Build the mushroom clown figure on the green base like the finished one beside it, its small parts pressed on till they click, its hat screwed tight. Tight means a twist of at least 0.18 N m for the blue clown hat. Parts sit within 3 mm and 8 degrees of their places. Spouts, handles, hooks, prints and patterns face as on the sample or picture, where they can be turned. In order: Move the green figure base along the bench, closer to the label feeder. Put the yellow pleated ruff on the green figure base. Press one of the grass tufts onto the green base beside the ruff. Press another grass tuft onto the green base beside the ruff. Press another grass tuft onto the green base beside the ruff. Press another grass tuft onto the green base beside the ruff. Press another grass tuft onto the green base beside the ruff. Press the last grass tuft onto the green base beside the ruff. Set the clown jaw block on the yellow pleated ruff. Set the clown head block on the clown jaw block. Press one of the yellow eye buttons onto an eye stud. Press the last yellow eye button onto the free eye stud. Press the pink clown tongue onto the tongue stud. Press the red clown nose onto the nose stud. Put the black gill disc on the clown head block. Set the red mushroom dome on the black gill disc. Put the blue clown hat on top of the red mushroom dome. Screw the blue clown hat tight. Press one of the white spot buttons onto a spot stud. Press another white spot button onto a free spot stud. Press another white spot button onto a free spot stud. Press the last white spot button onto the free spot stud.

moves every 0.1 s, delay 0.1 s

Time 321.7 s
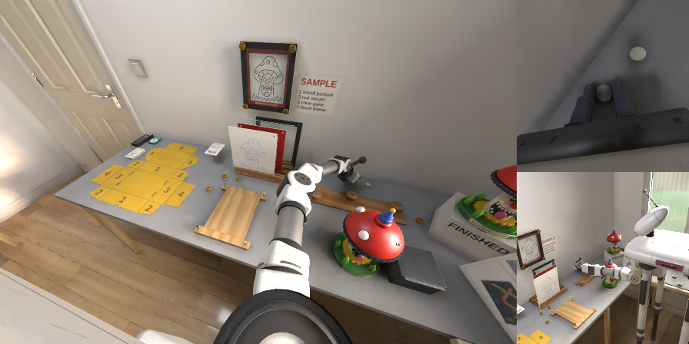C543 R626660409562572531545500411027e527592331 E518543

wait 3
R500489499499501501500
R499478497498503501500
R498464490495507503500
R496459481492511505500
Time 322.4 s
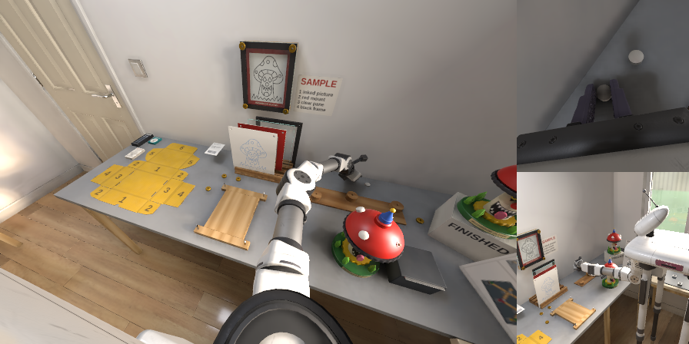C543 R626656409562573530543499410023e526590332 E518543

R494456471490514507500
R492458463489515507500
R491459457489516507500
R490461454489516506500
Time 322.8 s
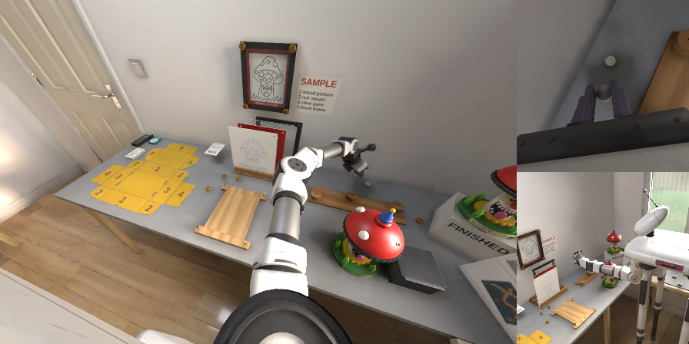C543 R624640399559580511528492404023e522580334 E518543

R489464452489515506500
R488466451489515507500
R488468449489515507500e492476498
R487469448489515507500
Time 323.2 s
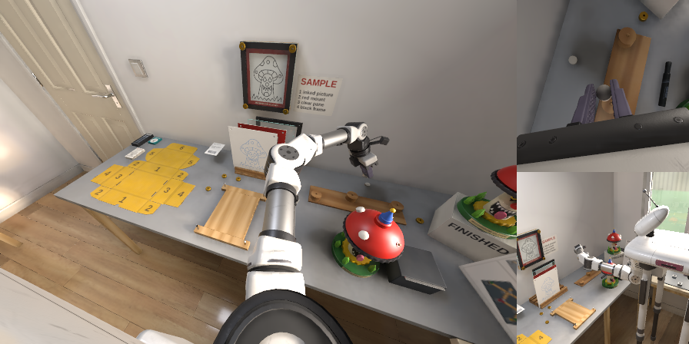C543 R619625380552585488509480402023e516570334 E518543

R486471447489515507500
R486472446489516507500
R486475446489516507500
R485478446489516507500
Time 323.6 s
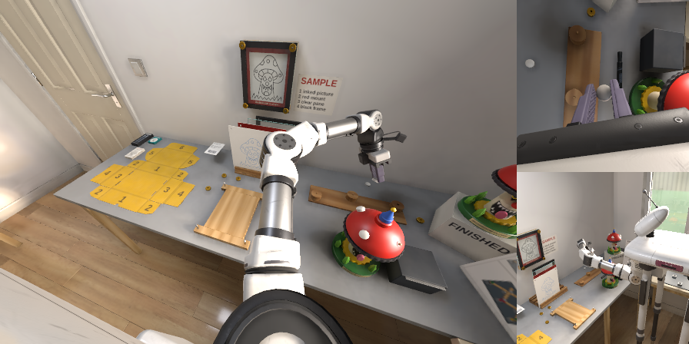C543 R614613360539586467492467406023e513561333 E518543

R485481447489516507500
R485486449488516507500
R486492455489515507500
R488498462490514506500
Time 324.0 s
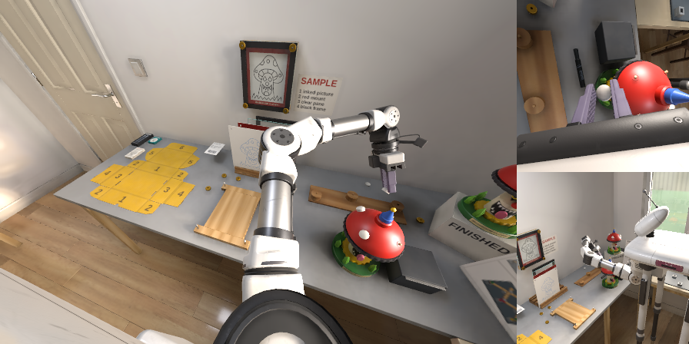C543 R607605339522583448477453415023e512559333 E518543

R490504472492511505500e505503500
R493506481494508504500
R496505491497504502500
hold
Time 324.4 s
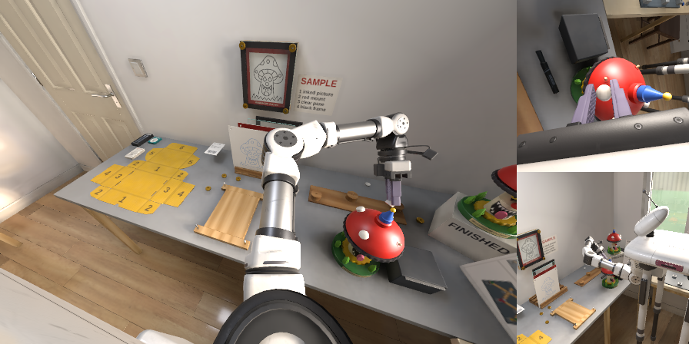C543 R603606328508578438468443424023e514560333 E518543

hold
hold
R505505495
R510509490
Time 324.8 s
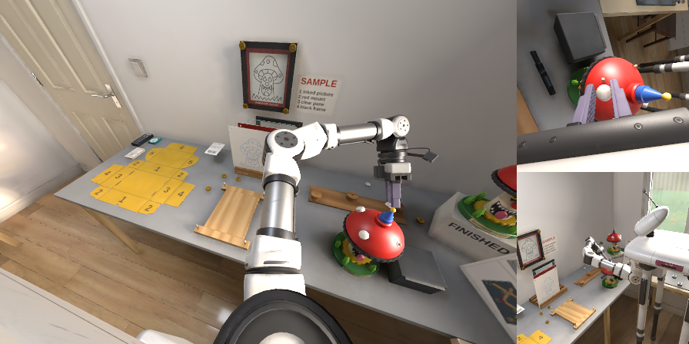C543 R603607326506577436467441426023e514561333 E518543

R511511487501501500500
R508509489
R503508492
R499506496
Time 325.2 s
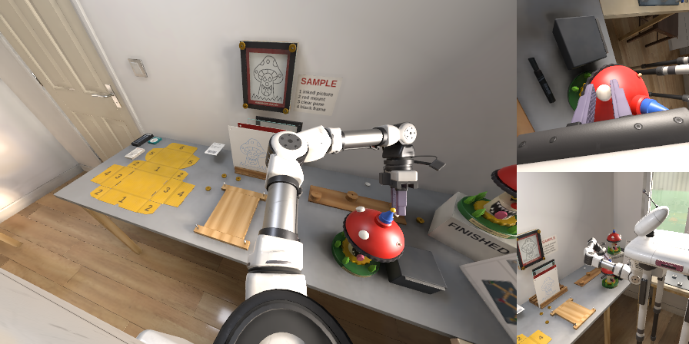C543 R606610322505577437467442426023e517562333 E518543

R496505498
R496505498
R496506498
R495506498
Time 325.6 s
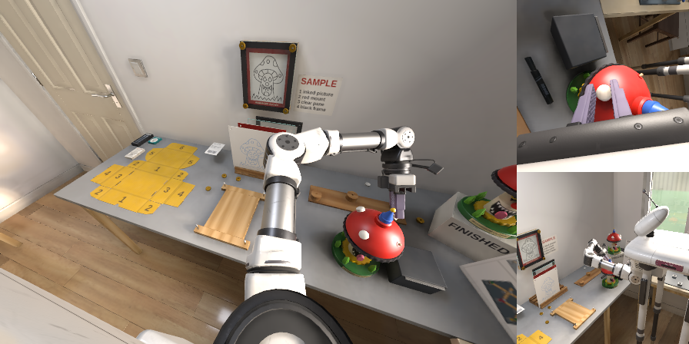C543 R605613321505577437467442426023e515563333 E518543

R494507498
R493509497
R493508497
hold
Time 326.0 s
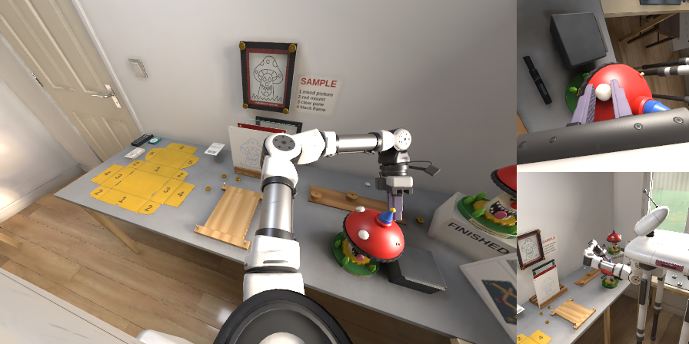C543 R604614320507577437467442426023e513563334 E518543

hold
R498504499
R499502500
R501500501
R502498502
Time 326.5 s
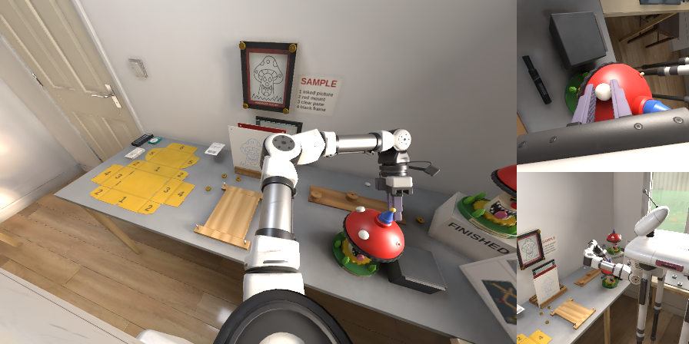C543 R604614320506577437467442426023e513564334 E518543

hold
hold
hold
hold
